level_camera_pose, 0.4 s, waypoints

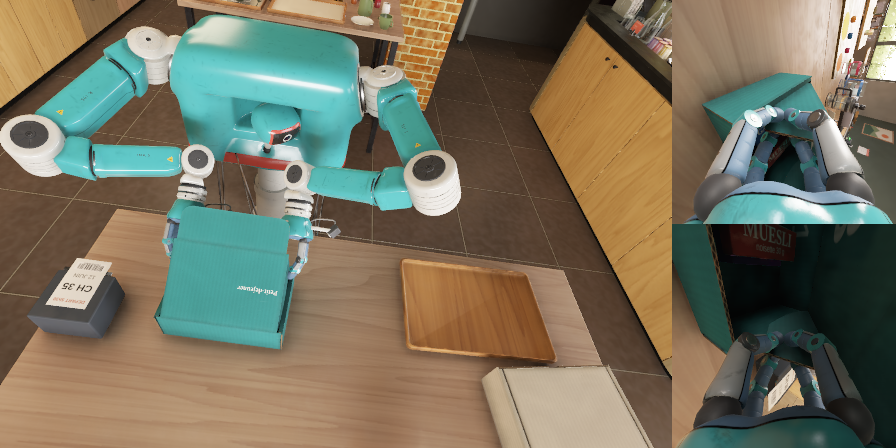R -254 674 456, -7 60 -80, -69 -61 -39, 6, tips 0 -10 123, 9 0 123, 0 9 123, -9 0 123. L -20 675 438, -8 61 -79, 61 -60 -52, 5, tips 0 9 123, 9 0 123, 0 -10 124, -9 0 123. Base. Camera 1636, 10 75 66, 99 -13 0
R437668364493560420431439461006t500500500i500500500m500500500r500500500 L495669359492561421561440448005t500500500i500500500m500500500r500500500 B500500500

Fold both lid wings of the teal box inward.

R437668364493560421432439460033t500484500i515500500m500518499r482500499 L495669359492561421560440447032t500517499i518500499m500484499r485500500
